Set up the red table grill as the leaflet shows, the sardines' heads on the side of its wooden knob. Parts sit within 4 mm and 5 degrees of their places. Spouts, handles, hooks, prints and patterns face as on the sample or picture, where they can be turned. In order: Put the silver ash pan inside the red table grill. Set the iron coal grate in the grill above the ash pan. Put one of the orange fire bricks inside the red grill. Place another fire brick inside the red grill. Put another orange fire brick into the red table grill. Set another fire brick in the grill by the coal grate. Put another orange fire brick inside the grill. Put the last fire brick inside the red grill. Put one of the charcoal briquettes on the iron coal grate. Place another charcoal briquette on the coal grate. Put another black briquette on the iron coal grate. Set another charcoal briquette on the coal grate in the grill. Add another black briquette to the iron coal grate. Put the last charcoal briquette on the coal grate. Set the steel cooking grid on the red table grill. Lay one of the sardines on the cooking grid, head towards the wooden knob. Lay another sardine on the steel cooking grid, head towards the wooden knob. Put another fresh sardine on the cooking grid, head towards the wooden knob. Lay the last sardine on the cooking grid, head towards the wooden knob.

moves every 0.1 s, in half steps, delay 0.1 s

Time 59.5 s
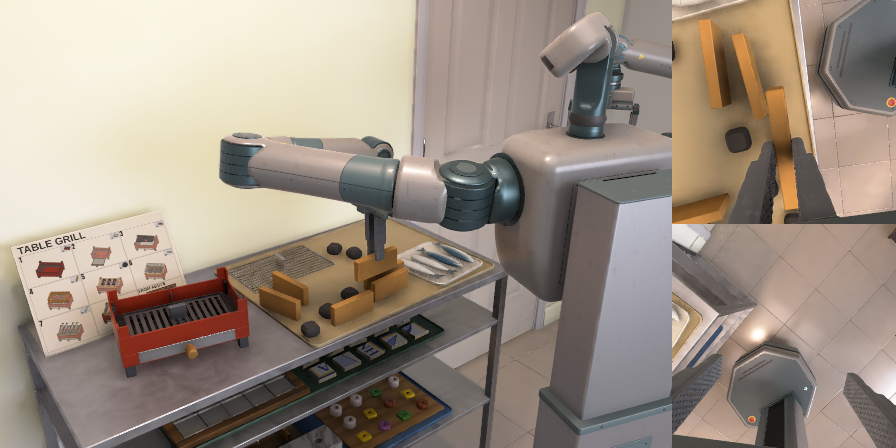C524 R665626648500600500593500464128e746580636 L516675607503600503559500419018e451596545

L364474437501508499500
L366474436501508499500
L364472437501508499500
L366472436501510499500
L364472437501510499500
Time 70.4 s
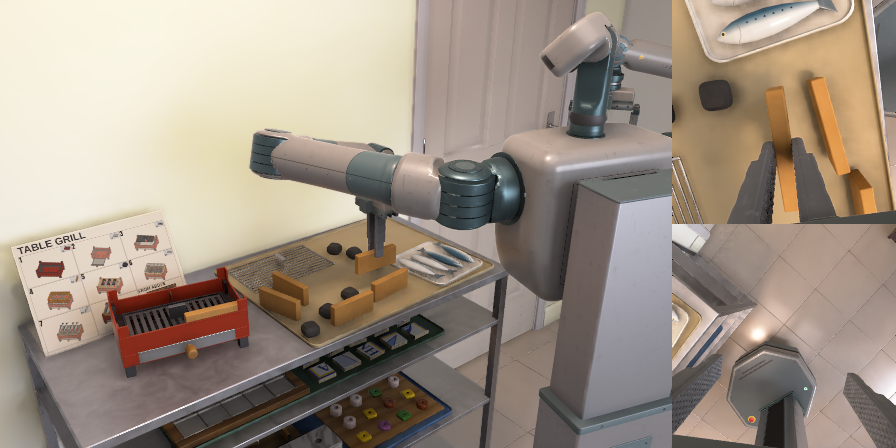C524 R665626649500600500593500464128e746579636 L519687641501600501554500416018e463599579

L370432446503504497500
L366442445503506497500
L363450445501506499500
L360456445503506497500e468498383
L362460443500506497500e475500390
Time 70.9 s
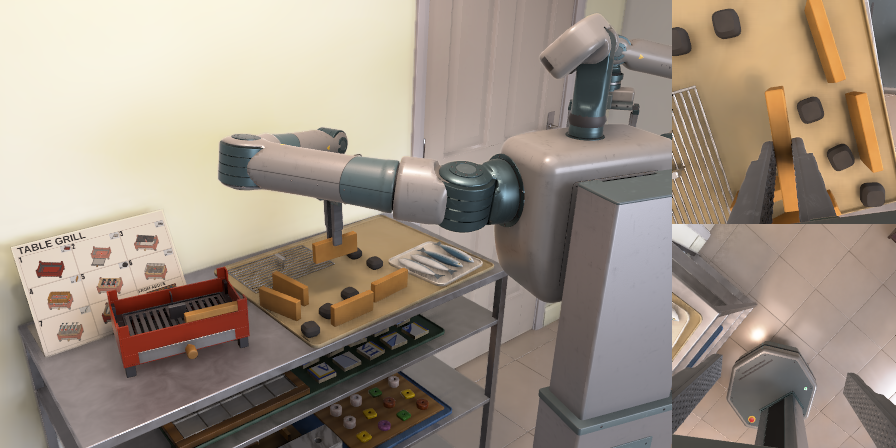C524 R665626649500600500593500464128e746580636 L491675629504600502551500414018e452596551

L359464443503506497500e482500397
L359468443503506497500e487504405
L359470443503506497500e492506415
L359472443e495510426
L359472443501506499500e497508441
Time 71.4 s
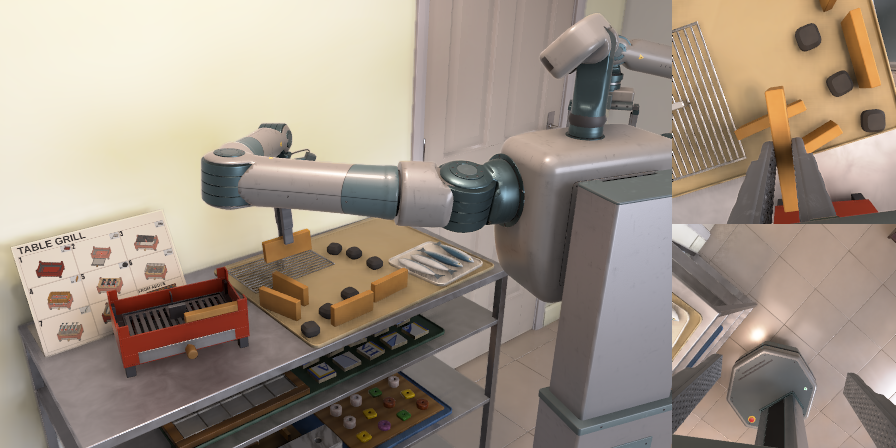C524 R665626648500600500593500464128e746580636 L460668618507600504547500412018e449597530

L359474443501506499500e500504449
L359476443503506497500
L360478442500506497500
L360480445501504499500
L366486445500504500500
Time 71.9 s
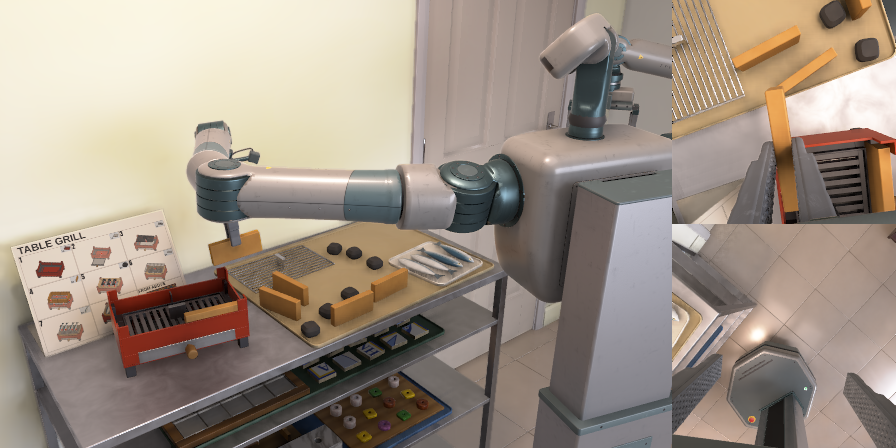C524 R665626648500600500593500464128e746580636 L430664606510599505543500410018e449599521

L386498453
L410510463
L445520479
L476522490
L496514499
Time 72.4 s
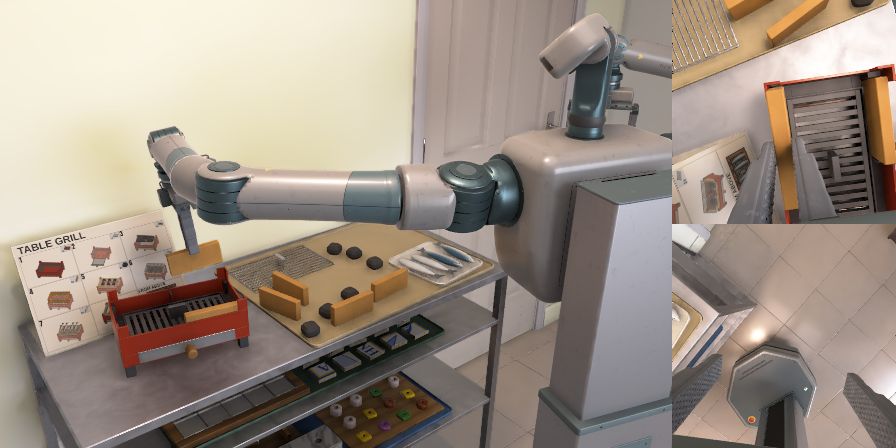C524 R665626648501600500593500464128e746580636 L411667598510599505542500409018e449600522

L503504500500500500500
hold
hold
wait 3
L507494499
L508494500
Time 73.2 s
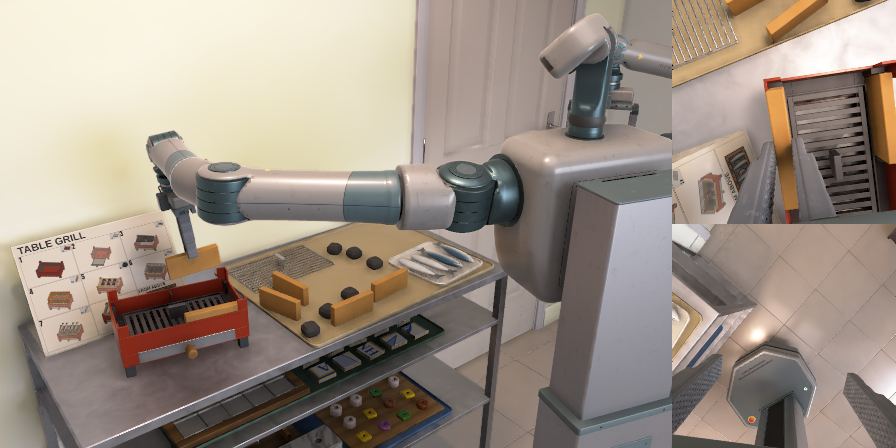C524 R665626648501600500593499464128e746580636 L411668599510599505542500409018e449600522

hold
hold
hold
L503506500501500499500
L501520499503500497500
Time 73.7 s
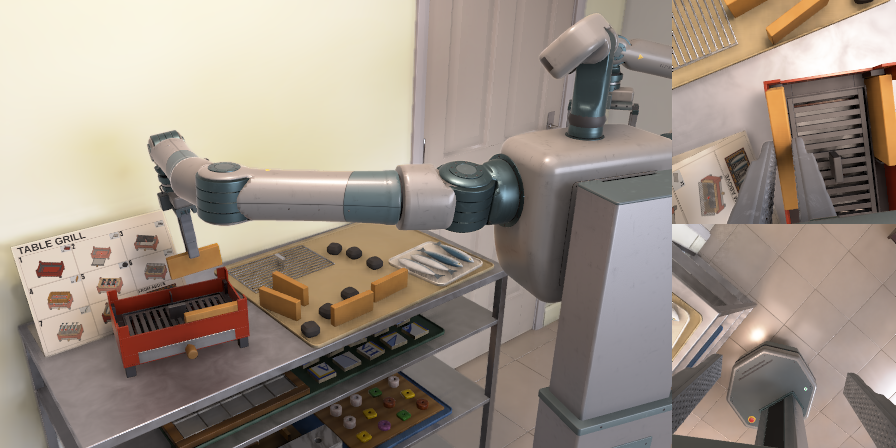C524 R665626648501600500593499464128e746580636 L412669599511599505542500409018e449600522

L503536497
L503544497e500506506
L503544497e500504506
L501536499
L499522499
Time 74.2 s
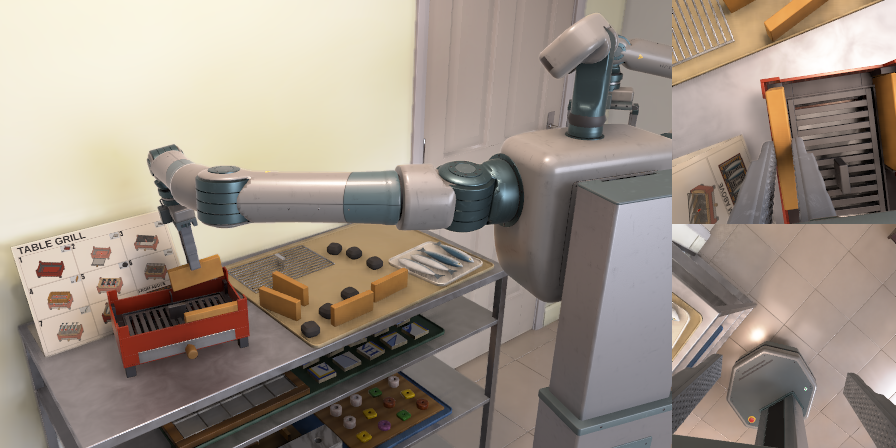C524 R665626648501600500593499464128e746580636 L412677599512599506542500409018e449602523

L496508499
L496502499
L496502499
L500508503497500506500
L503514503496500513500
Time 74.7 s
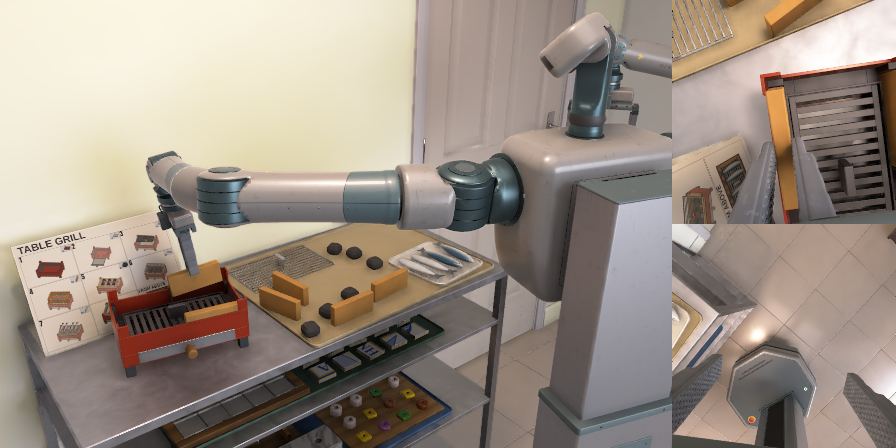C524 R665626648501600500593500464128e746580636 L411680599512599506542500409018e449602524

L507524504493500516500
L508530503493500516500
L507530501494500511500
L506524500
L504514499500500503500
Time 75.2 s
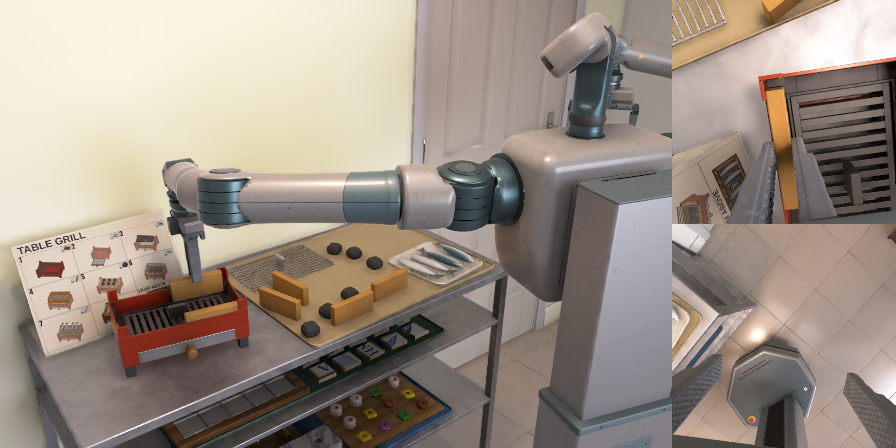C524 R665626649501600500593499464128e746580636 L412687600502600501542500409018e449603524

hold
hold
hold
L504496499500500500510
L504496499500500500509
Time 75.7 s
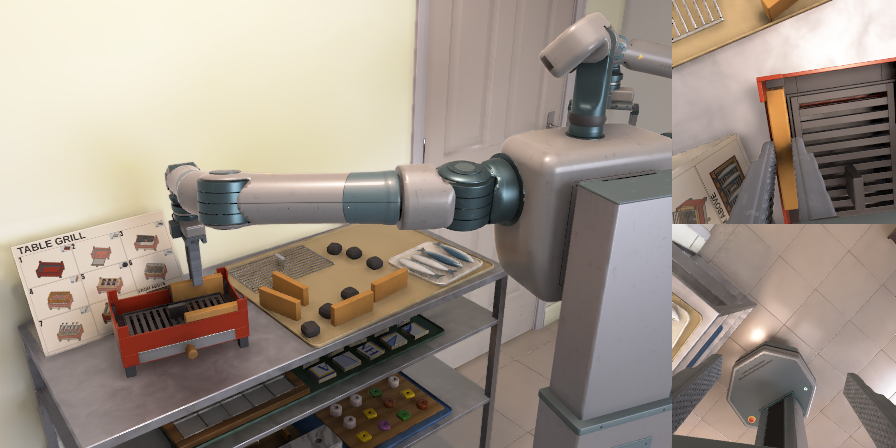C524 R665626648501600500593500464128e746580636 L412687600501600501542501409018e449603524

hold
L501498499
L501486499
L504464499
L524444504
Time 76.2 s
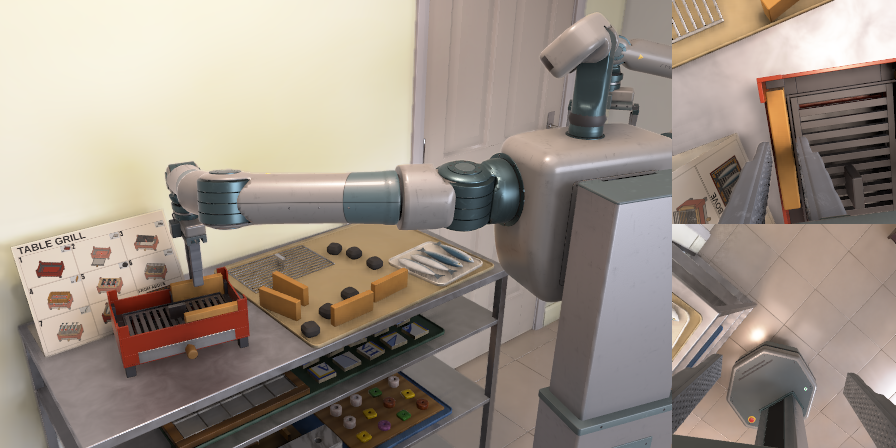C524 R665626649501600500593499464128e746580636 L412685600501600501542501409027e449603524

L562436511500498500500
L603446524500496500500
L633462531500492500500
L648480536500490500500e501488507
L655494537499488499500
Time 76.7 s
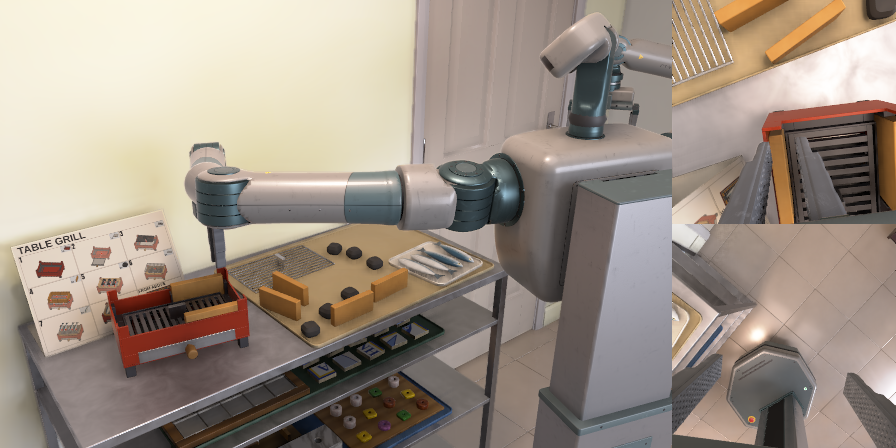C524 R665626648501600500593499464128e746580636 L432676605500600502546501411027e449601521

L658502537499488499500
L660508536499486499500
L658512537500486500500
L658516537499486499500e503492574
L658518537500488497500e505492585
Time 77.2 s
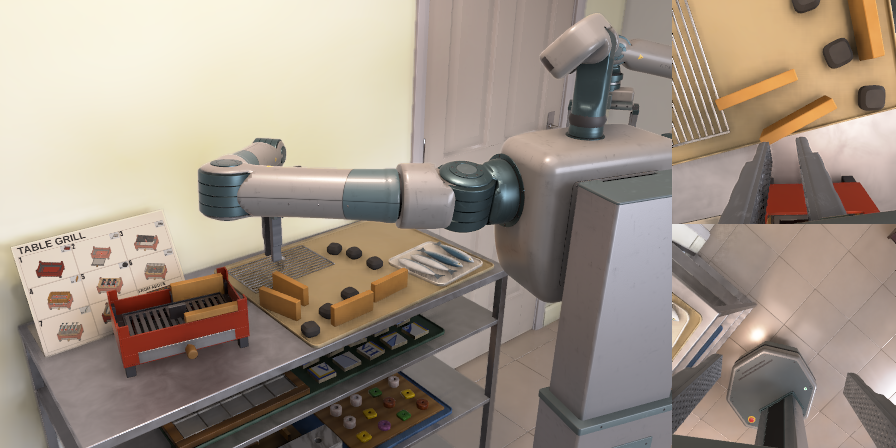C524 R665626648501600500593499464128e746580636 L468678614499600501555501416027e449600530

L658520537500488497500e508492593
L657520536501488499500e514492602
L657522536500486500500
L654524536499486499500
L654526536499486499500
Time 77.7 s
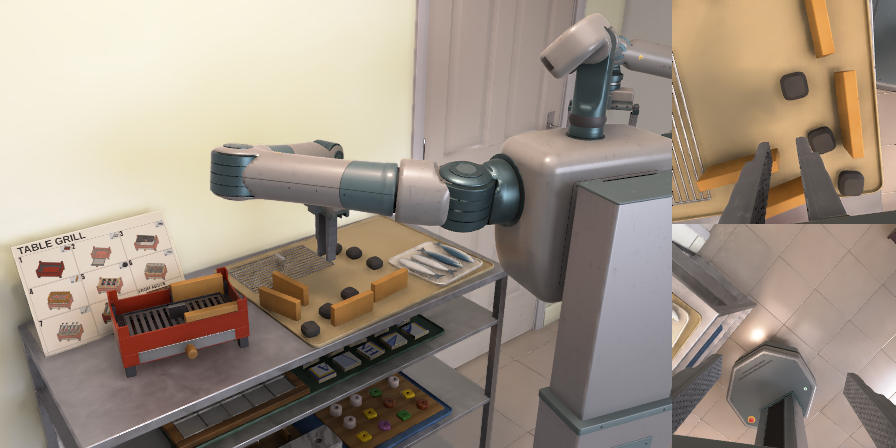C524 R665626649501600500593499464128e746580636 L498682622499600500562501422027e452598552

L651528536500488497500
L650532534501490499500e553512633
Re499498501 L637536530501492499500
L612540524e553524605
L578538516e539530574
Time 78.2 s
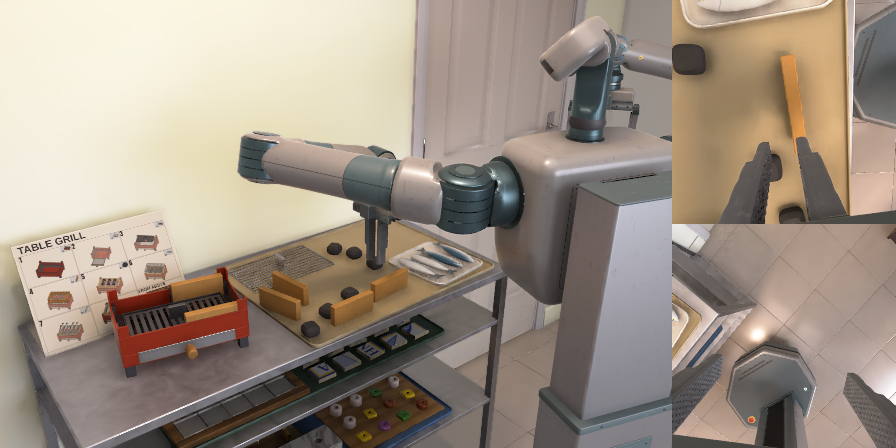C524 R665625649500600500593500464128e746580636 L528690629499600500567501426027e463600579

L541540507e523532540
L516528501
hold
hold
hold
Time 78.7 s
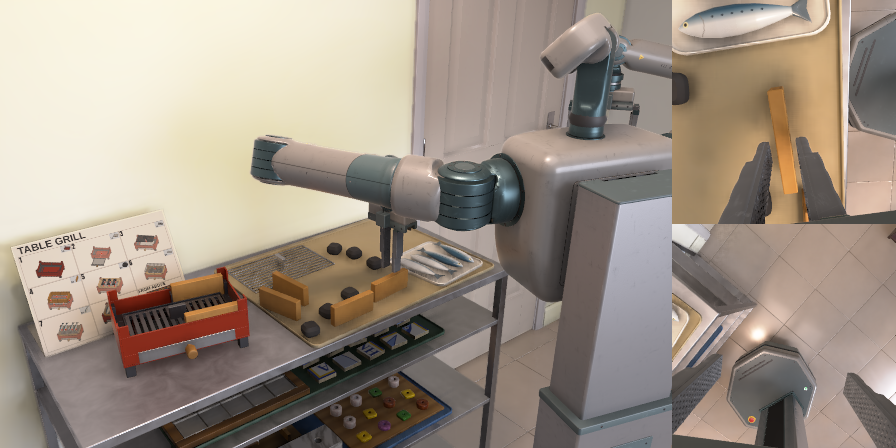C524 R665626649500600500593500464128e746579636 L533695630500600500568500426027e466604584

hold
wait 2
L497500497
L494500497
hold
hold
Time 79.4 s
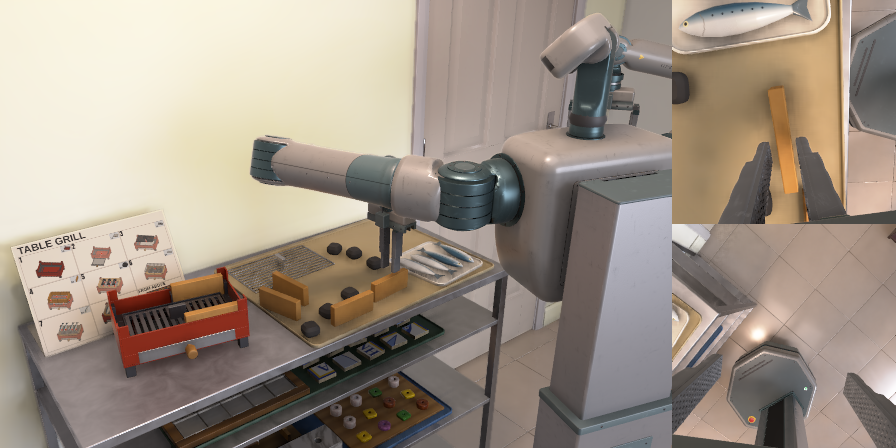C524 R665626649500600500593500464128e746579636 L533695630500600500568500426027e465605584

hold
L500520497
L500538497
L500548497
L500542497
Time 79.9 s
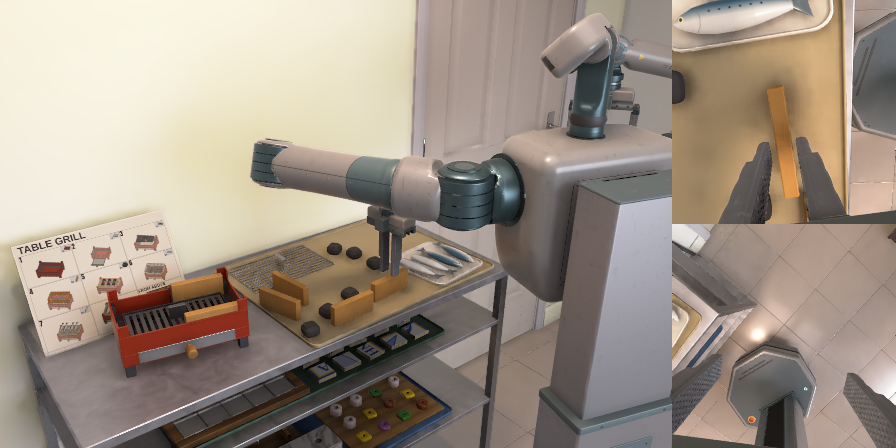C524 R665626649500600500593500464128e746579636 L533701630500600500568500426027e466608584

L500526497
L500512497500500500474
hold
hold
hold
L500496497
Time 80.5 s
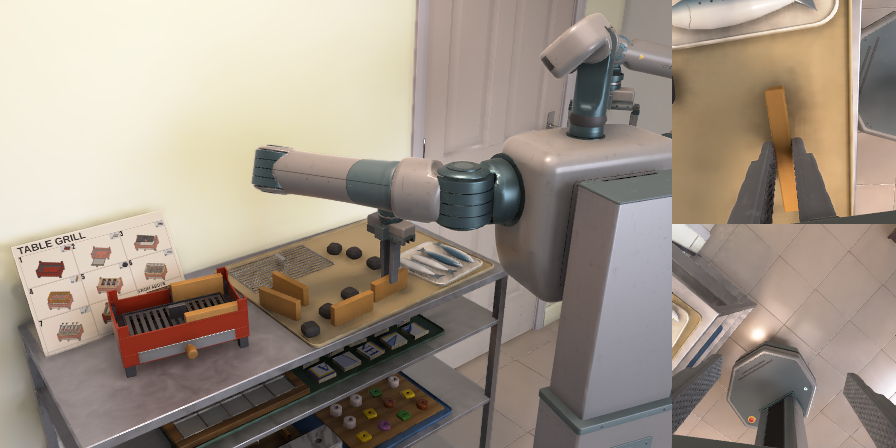C524 R665626649500600500593500464128e746579636 L533704630500600500568500426018e466610584

L500480497
L494460497
L475432491
Re497500503 L449416486e470446450
L414416476500502500500e455446418
L386426467499506501500e451454399
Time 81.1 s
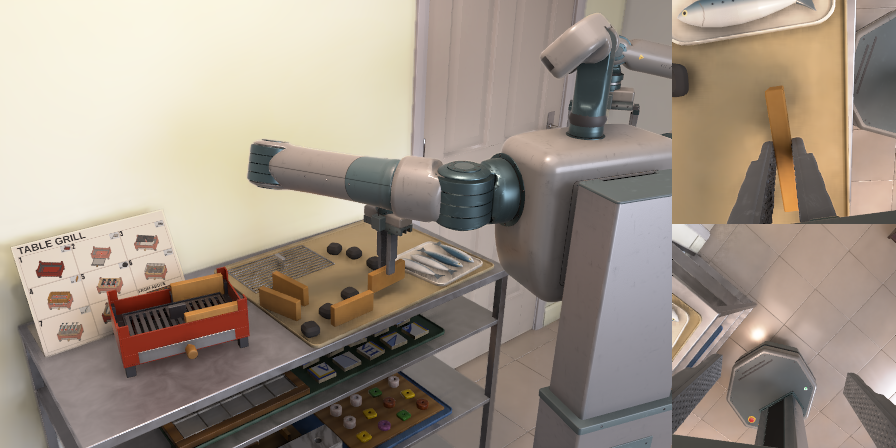C524 R665626649500600500593500464128e746579636 L528693629500600500568500426018e461602577

L364442460497508503500e451470385
L354454459497510503500e455478378
L352464453497510503500e461490375
L354466447499510504500e468496377
L357466439499508504500e475498378
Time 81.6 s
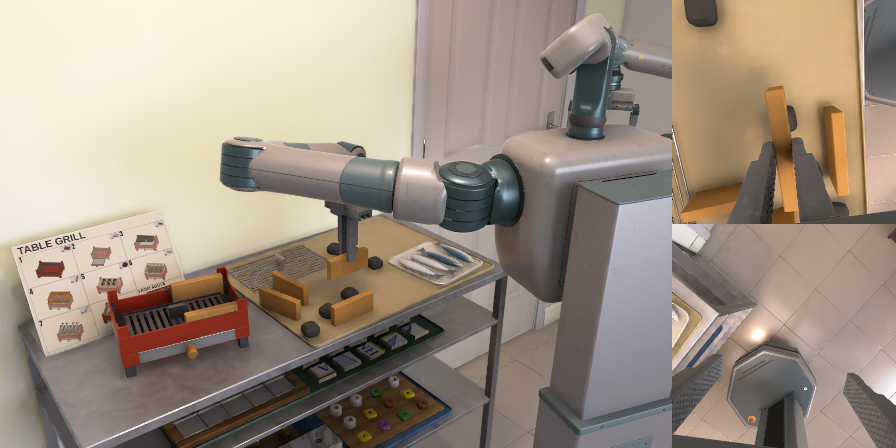C524 R665626649500600500593500464128e746579636 L495682620499600499562500422018e452598550

L362468432497508506500e482502385
L364468426496510504500e488506385
L367468423499510504500e495506390
L370468418499510504500
L372466413499510504500
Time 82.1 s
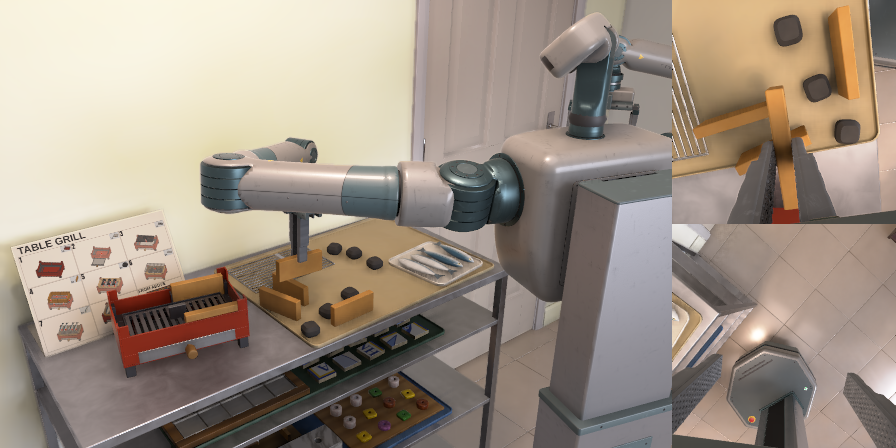C524 R665626649500600500593500464128e746580636 L469676606496600498557500418018e449599524

L374466411497510506500
L376468409497510506500
L377468408497510506500
L379466406497508506500
L379468404497508506500
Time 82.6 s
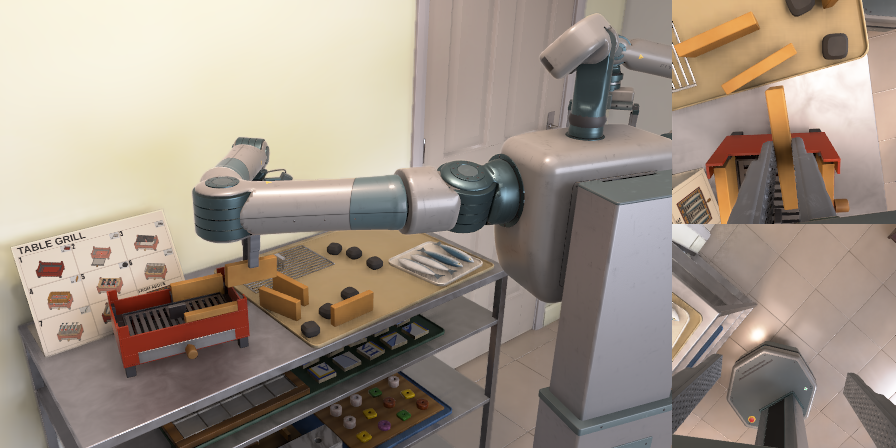C524 R665626648500600500593500464128e746580636 L442670587494600497551500414018e451603503

L379468404499510504500
L380470402499510504500
L380472402497510506500
L381478404
L384484409499506504500e510510479
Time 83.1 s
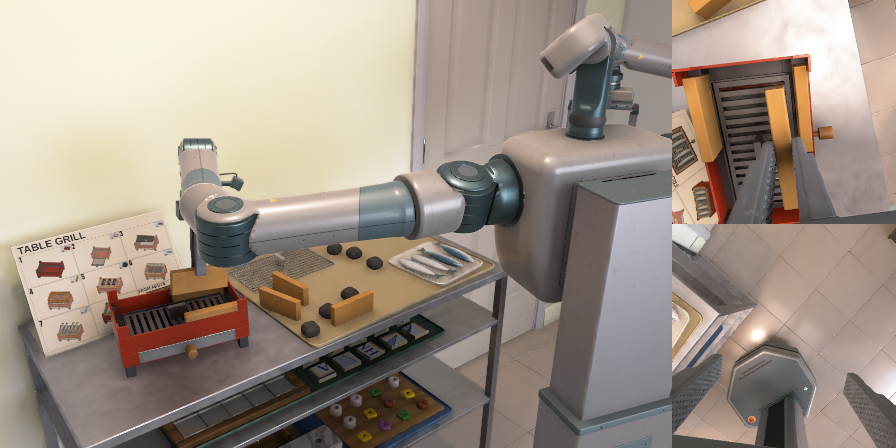C524 R665626648500600500593500464128e746580636 L416664567491600496544500410018e455606490

L401496421e506508489
L422508439e503508494
L453518462
L479522482
L496514496
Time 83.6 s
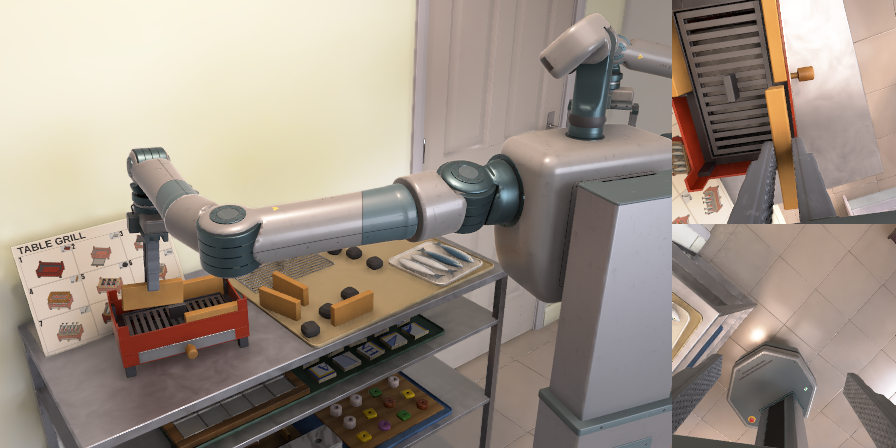C524 R665626648501600500593499464128e746580636 L397667553490599496543501410018e456608488

L501506499499500501500
hold
L503496500
hold
hold
hold
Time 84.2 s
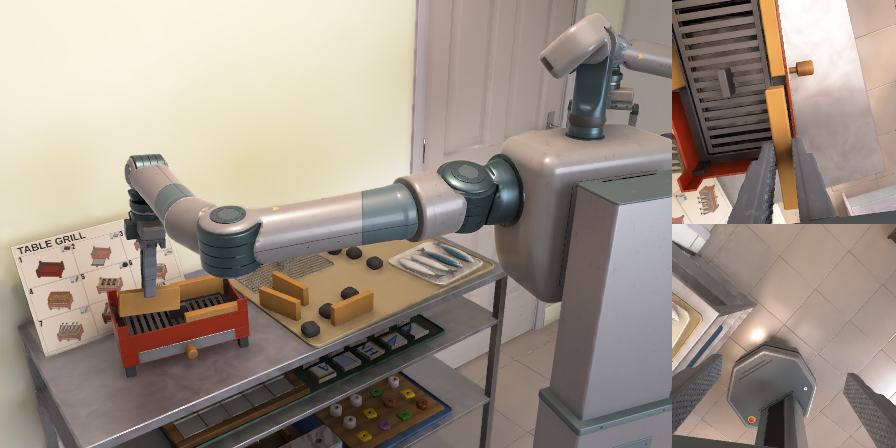C524 R665626648501600500593499464128e746580636 L397668553490599495543500410018e456608488

hold
L506494500
L507494501
hold
L504494499
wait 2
L503512497
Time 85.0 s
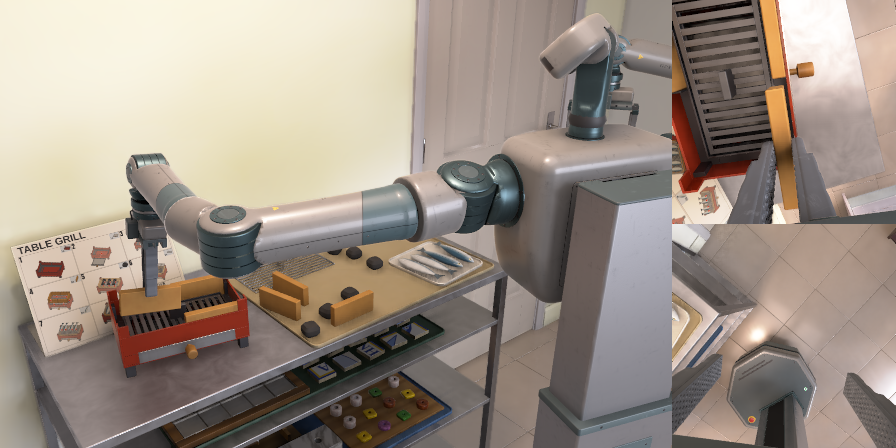C524 R665626648501600500593499464128e746580636 L398668553490599495543500410018e456608488

L501528499
L501544499
L501548499
L503546497
L504538499
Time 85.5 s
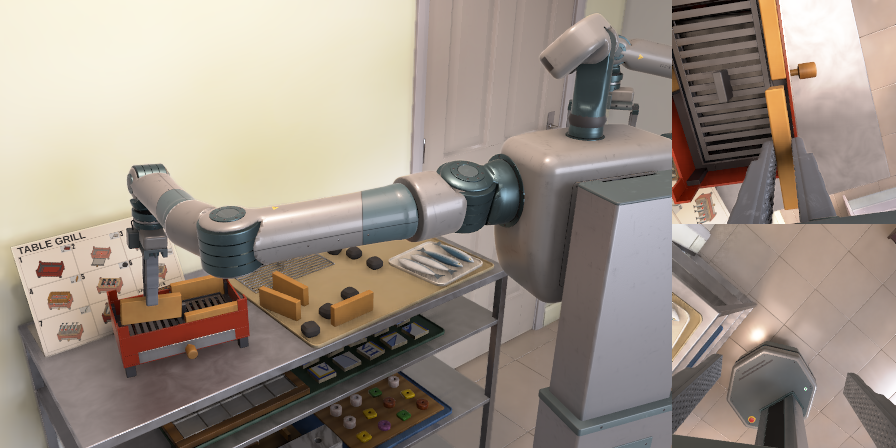C524 R665626648501600500593499464128e746580636 L398677553490599495543500410018e456608488

L507522499
L510508499
L511502497
L511502497
L507508496501502496500
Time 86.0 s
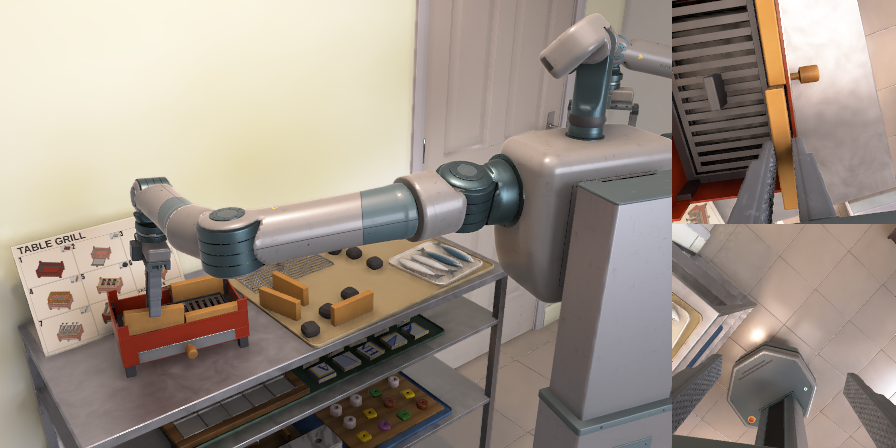C524 R665626648501600500593499464128e746580636 L399680553490599495543500410018e456608487

L504516496506502489500
L500524494507500484500
L499530496509500483500
L499528496504500487500
L500524497
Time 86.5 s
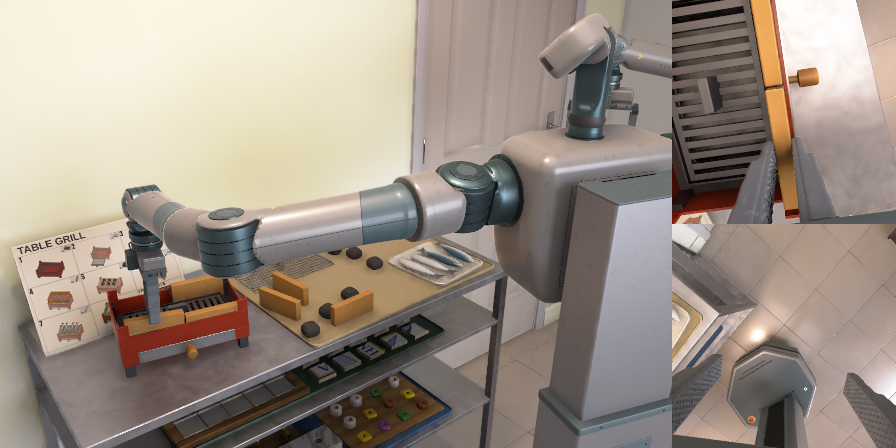C524 R665626648501600500593499464128e746580636 L398686552498600500542500409018e455608489

hold
hold
hold
L501500499
L501500499500500500500
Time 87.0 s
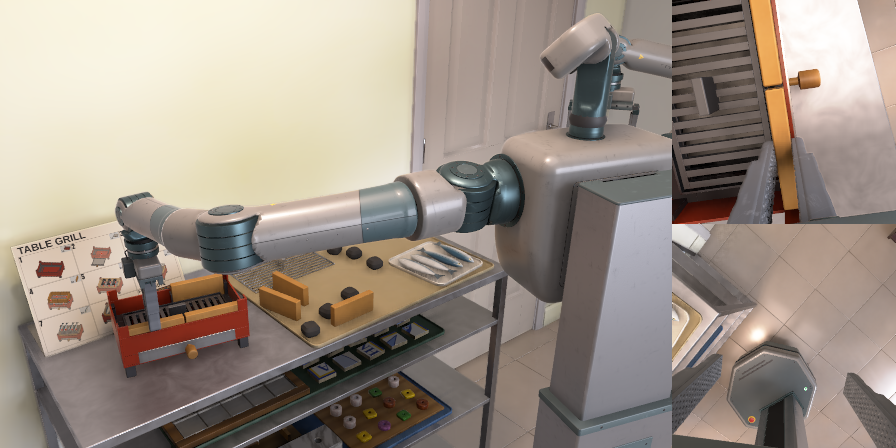C524 R665626648500600500593500464128e746580636 L398688552500600500542500409018e455608490

hold
L501502499500500500510
L501502499500500500509
hold
hold
L504484499
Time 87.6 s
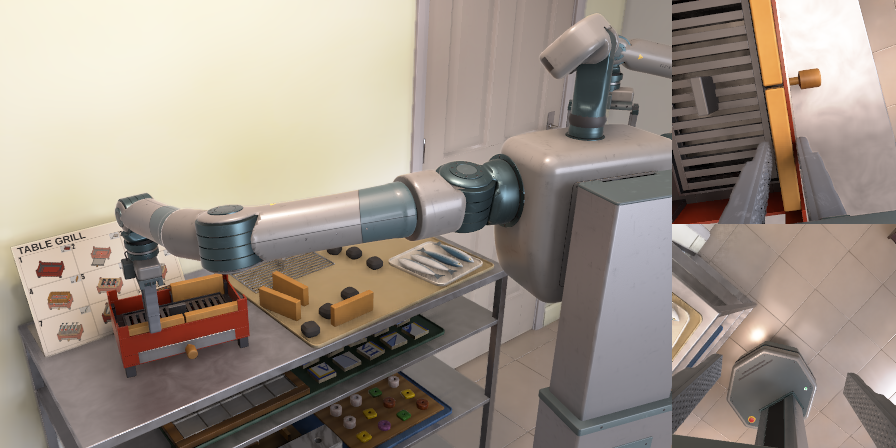C524 R665626648501600500593499464128e746580636 L398689552500600500542500409027e455608490

L504464499
L518440507
L544422518
L579428534500496500500e510508479
L612450547500494500500e510512479
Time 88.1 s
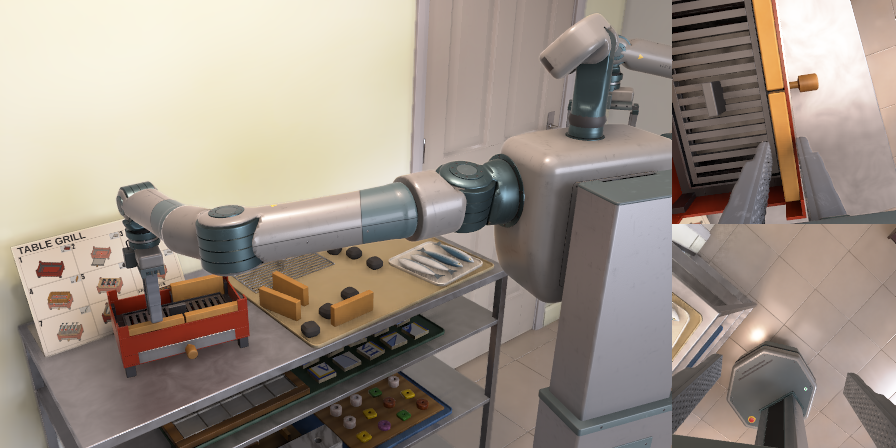C524 R665626648501600500593499464128e746580636 L404678555500600500543500410027e456608487

L634478555500492500500e507512484
L643498561501492499500e501502496
L647512563500490497500e499500504
L647516563500490497500
L648518564500490497500
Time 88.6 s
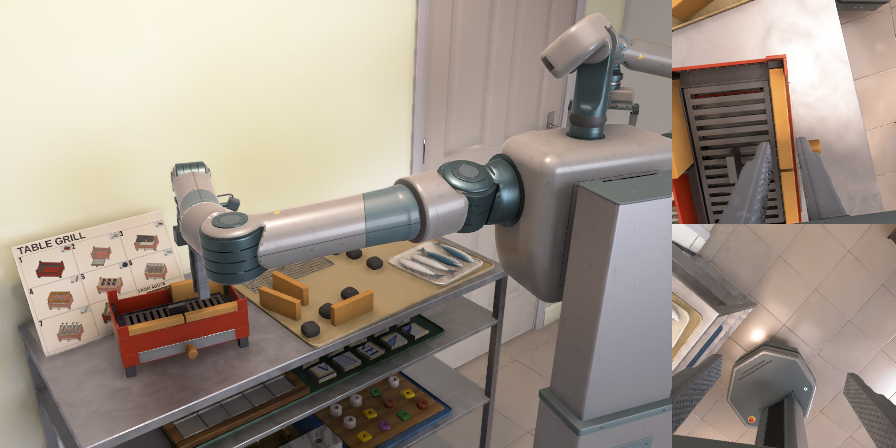C524 R665626648501600500593499464128e746580636 L429676566499600500548500412027e457609486

L647518563500490497500
L650520563500490497500
L650520563501490499500
L650520563501490499500
L647522563501490496500
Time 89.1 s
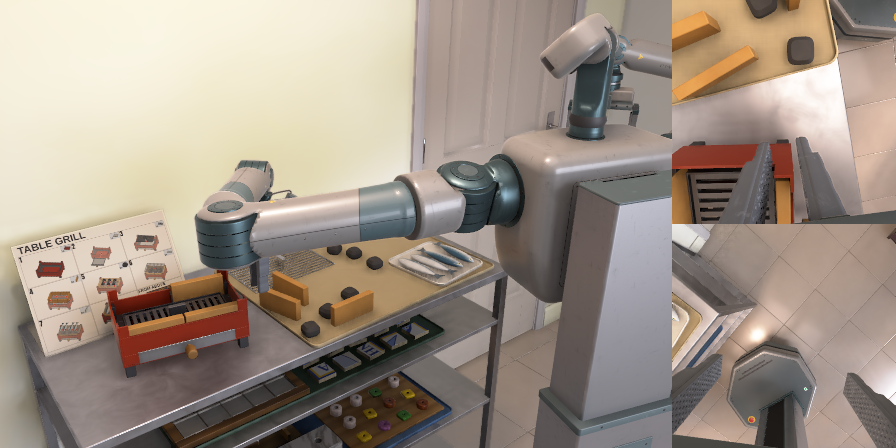C524 R665626648501600500593499464128e746580636 L460680580498600500554501416027e453606497

Re499500501 L647524563501490496500e476476614
L647526563500490497500e478472631
L644528563501490499500
L641532560501490499500
L629538553
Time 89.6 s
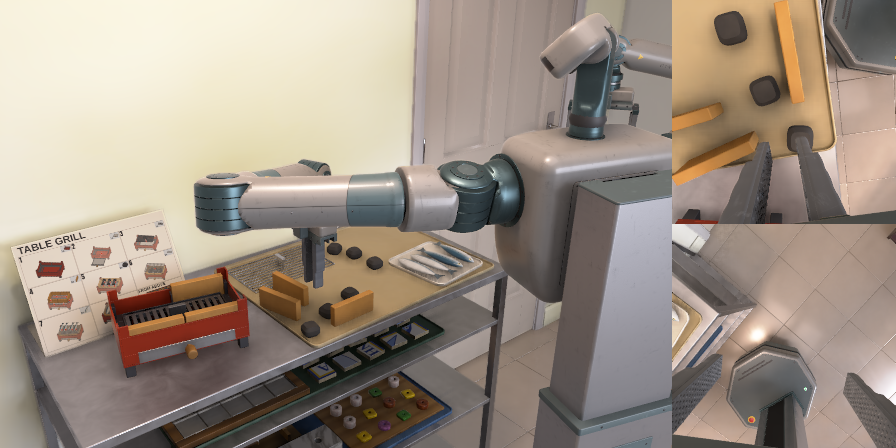C524 R665626649501600500593499464128e746580636 L490685593499600500560501420027e449601525

L605540543500496497500
L573542528e508508593
L540538514e506510554
L517528503e504506527
hold
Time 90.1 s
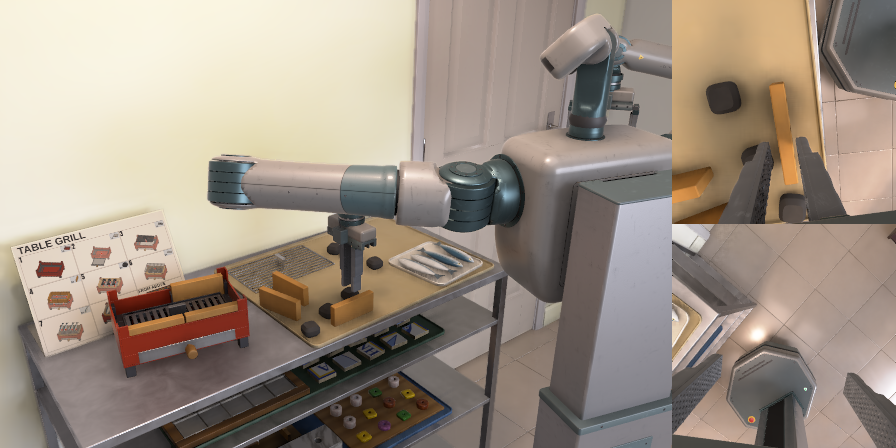C524 R665626649500600500593500464128e746580636 L507694601499600500562500422027e450602544

hold
hold
hold
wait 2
L499500499
L497500497
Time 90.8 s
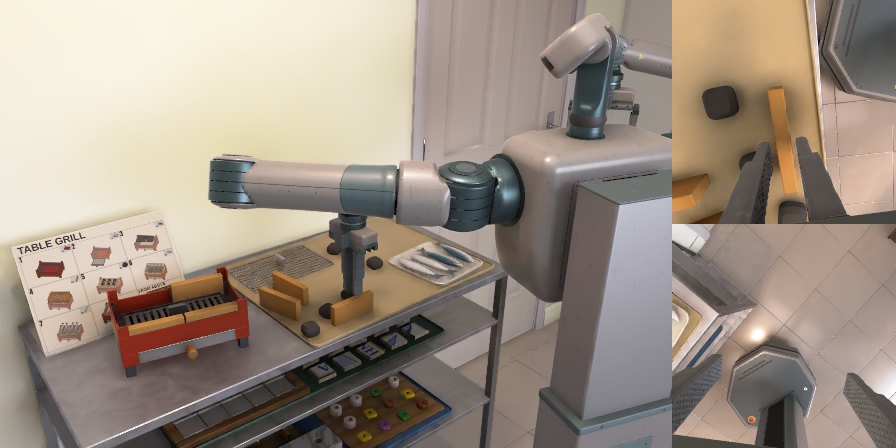C524 R665626649500600500593500464128e746580636 L507695601500600500562500422027e450602544

hold
hold
hold
L501520499
L501538499
L500548497
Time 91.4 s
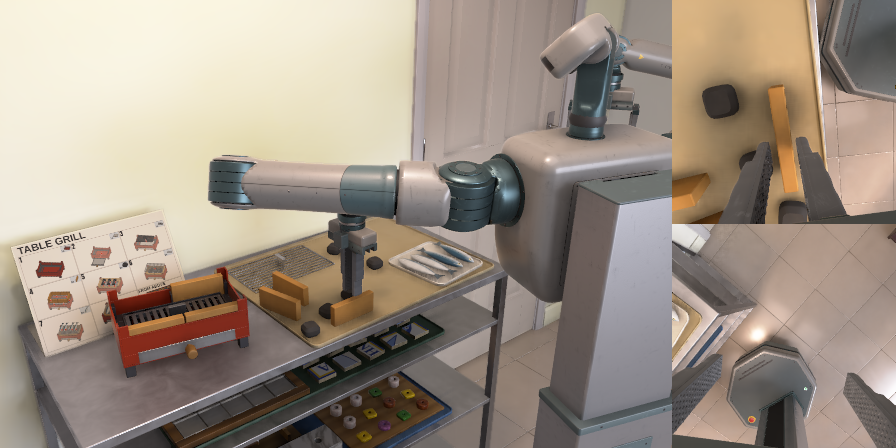C524 R665626649500600500593500464128e746580636 L507698601500600500562500422027e450604544

L500540497
L500526497
L501512499500500500474
hold
hold
